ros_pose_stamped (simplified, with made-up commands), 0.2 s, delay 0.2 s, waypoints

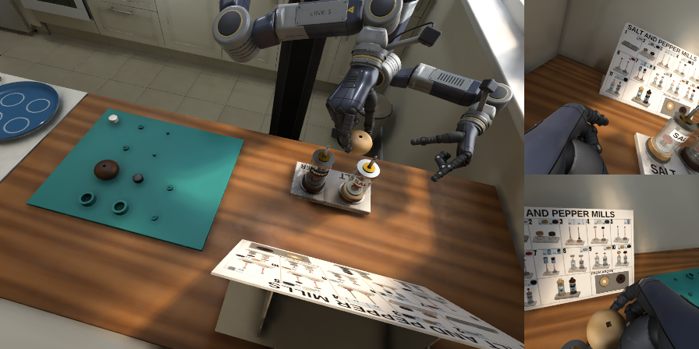R 503 180 1062, 27 38 -88, 81 -58 0, 34, tips 15 14 124, 15 80 125, 7 45 62, -10 42 56, -22 42 50. L 403 390 951, 30 -81 -50, -94 -34 0, 72, tips 15 12 123, 15 -106 124, 6 -44 74, -10 -40 66, -22 -39 59. Base. Camera 928 48 1463, -57 -8 -82, -24 97 7
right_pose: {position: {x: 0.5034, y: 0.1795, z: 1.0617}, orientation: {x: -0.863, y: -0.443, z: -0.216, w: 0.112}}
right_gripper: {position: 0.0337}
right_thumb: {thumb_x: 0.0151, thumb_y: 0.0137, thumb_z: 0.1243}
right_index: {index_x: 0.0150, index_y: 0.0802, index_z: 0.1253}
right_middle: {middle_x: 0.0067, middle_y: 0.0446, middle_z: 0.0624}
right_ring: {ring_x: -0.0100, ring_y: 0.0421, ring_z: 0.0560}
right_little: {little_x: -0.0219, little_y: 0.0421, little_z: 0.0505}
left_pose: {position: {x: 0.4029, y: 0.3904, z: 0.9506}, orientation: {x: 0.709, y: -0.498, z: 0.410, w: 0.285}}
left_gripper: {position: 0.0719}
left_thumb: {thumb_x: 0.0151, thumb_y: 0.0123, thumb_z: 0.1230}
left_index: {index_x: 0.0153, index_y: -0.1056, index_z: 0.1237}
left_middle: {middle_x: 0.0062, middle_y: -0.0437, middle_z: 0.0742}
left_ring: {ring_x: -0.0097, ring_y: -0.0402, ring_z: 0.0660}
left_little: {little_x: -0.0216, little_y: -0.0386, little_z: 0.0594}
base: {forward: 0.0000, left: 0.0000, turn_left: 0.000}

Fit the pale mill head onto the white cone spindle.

right_pose: {position: {x: 0.5033, y: 0.2016, z: 1.0583}, orientation: {x: -0.863, y: -0.444, z: -0.216, w: 0.112}}
right_gripper: {position: 0.0195}
right_thumb: {thumb_x: 0.0153, thumb_y: 0.0284, thumb_z: 0.1222}
right_index: {index_x: 0.0163, index_y: 0.0657, index_z: 0.1233}
right_middle: {middle_x: 0.0067, middle_y: 0.0447, middle_z: 0.0623}
right_ring: {ring_x: -0.0105, ring_y: 0.0416, ring_z: 0.0567}
right_little: {little_x: -0.0215, little_y: 0.0421, little_z: 0.0504}
left_pose: {position: {x: 0.4029, y: 0.3901, z: 0.9507}, orientation: {x: 0.713, y: -0.500, z: 0.402, w: 0.284}}
left_gripper: {position: 0.0709}
left_thumb: {thumb_x: 0.0151, thumb_y: 0.0120, thumb_z: 0.1231}
left_index: {index_x: 0.0163, index_y: -0.1057, index_z: 0.1242}
left_middle: {middle_x: 0.0060, middle_y: -0.0433, middle_z: 0.0747}
left_ring: {ring_x: -0.0098, ring_y: -0.0402, ring_z: 0.0659}
left_little: {little_x: -0.0214, little_y: -0.0386, little_z: 0.0600}
base: {forward: -0.0004, left: 0.0002, turn_left: 0.000}
